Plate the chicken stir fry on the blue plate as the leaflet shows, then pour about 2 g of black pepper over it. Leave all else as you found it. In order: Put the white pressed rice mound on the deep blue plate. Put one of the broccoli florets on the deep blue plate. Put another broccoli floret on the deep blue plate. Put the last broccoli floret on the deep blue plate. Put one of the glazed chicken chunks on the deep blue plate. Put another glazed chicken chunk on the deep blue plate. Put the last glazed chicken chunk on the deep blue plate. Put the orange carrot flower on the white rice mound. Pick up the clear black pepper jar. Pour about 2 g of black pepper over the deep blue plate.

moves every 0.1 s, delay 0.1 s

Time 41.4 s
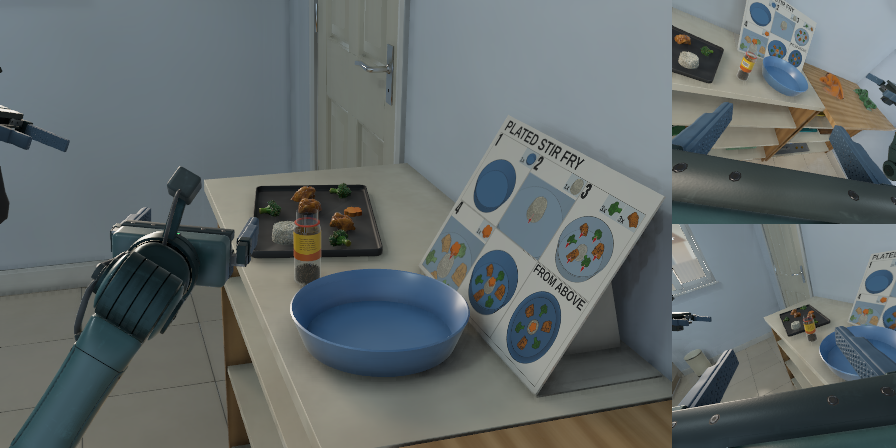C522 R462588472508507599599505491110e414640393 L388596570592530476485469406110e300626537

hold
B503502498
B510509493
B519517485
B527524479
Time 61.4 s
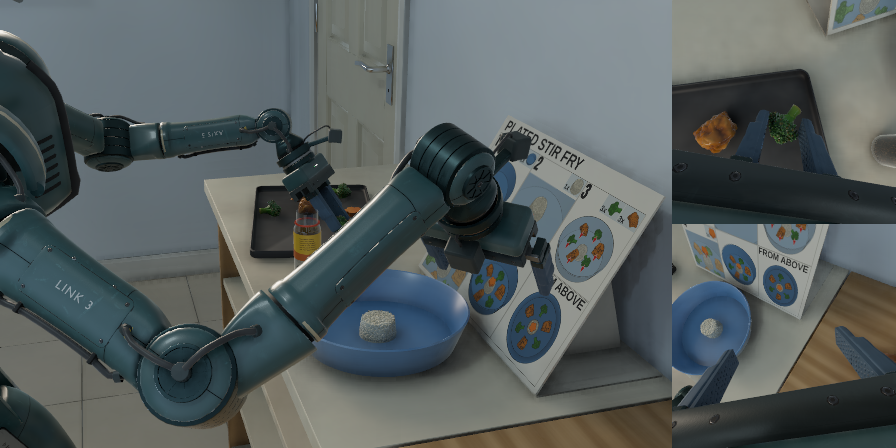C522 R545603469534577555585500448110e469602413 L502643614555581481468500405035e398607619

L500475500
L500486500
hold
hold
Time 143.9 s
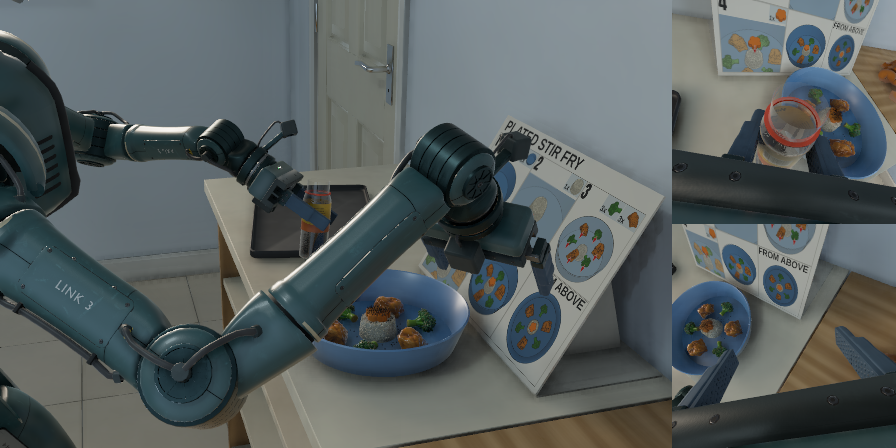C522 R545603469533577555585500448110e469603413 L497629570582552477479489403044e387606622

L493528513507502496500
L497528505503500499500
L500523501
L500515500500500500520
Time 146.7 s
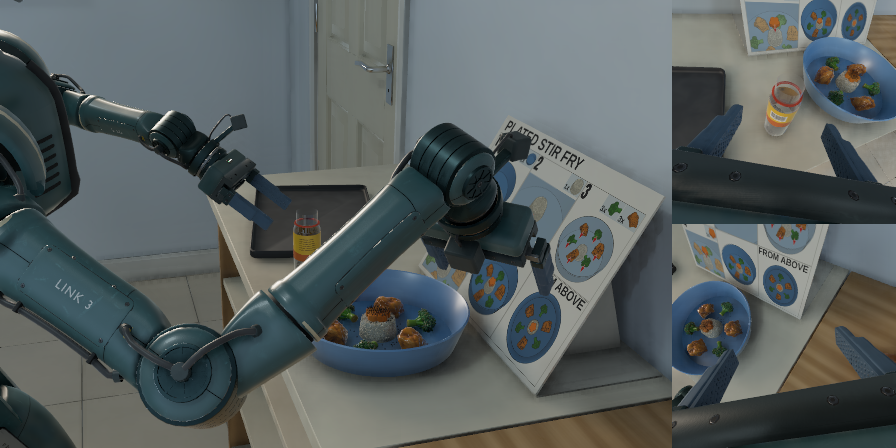C522 R545603469534577555585500448110e469602413 L477628579580557481476500403090e369592629

hold
hold
hold
hold
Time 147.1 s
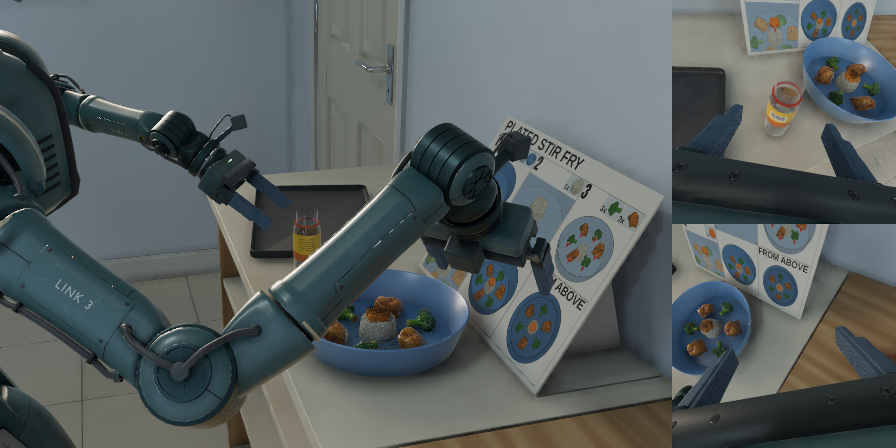C522 R545603469534577555585500448110e469602413 L477628579580557481476500403090e369592629

done
